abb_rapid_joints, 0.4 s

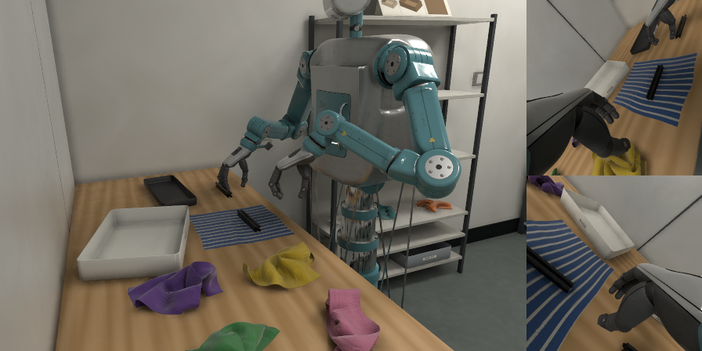R joints -1 37 -25 128 7 -74 42, 374 -226 87, 0 1 -100, 100 0 0, 42, tips 15 18 125, 22 75 126, 4 75 125. L joints 13 42 -37 141 23 -81 29, 333 141 162, 0 0 -100, -87 50 0, 41, tips 15 -19 124, 21 -75 125, 4 -75 125. Torso joints 376. Base. Camera 800 1097 532, -36 -89 -29, -92 38 -2
T_ROB_R: MoveAbsJ [-0.8,37.1,-25.4,127.5,7.3,-73.8,41.5], vmax, fine, tool0;
T_ROB_R: g_MoveTo 42.4;
T_ROB_R: Set_thumb [14.9,17.9,124.7];
T_ROB_R: Set_index [21.7,75.3,125.9];
T_ROB_R: Set_middle [3.8,75.3,124.9];
T_ROB_L: MoveAbsJ [12.9,41.5,-37.3,141.3,23.5,-81.3,28.7], vmax, fine, tool0;
T_ROB_L: g_MoveTo 40.8;
T_ROB_L: Set_thumb [15.3,-18.8,123.9];
T_ROB_L: Set_index [21.0,-74.5,125.0];
T_ROB_L: Set_middle [4.4,-74.7,124.8];
Set_torso [376.4];
Set_base [0.0,0.0,0.0];

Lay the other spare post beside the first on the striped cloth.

T_ROB_R: MoveAbsJ [-11.4,51.2,-12.6,125.0,19.7,-59.6,40.1], vmax, fine, tool0;
T_ROB_R: g_MoveTo 42.6;
T_ROB_R: Set_thumb [15.1,17.7,124.7];
T_ROB_R: Set_index [21.7,75.4,125.9];
T_ROB_R: Set_middle [3.9,75.4,124.9];
T_ROB_L: MoveAbsJ [12.9,41.5,-37.4,141.3,23.4,-81.4,28.7], vmax, fine, tool0;
T_ROB_L: Set_thumb [15.3,-18.8,123.8];
T_ROB_L: Set_index [21.0,-74.6,125.0];
T_ROB_L: Set_middle [4.4,-74.8,124.8];
Set_base [-0.1,0.1,0.0];
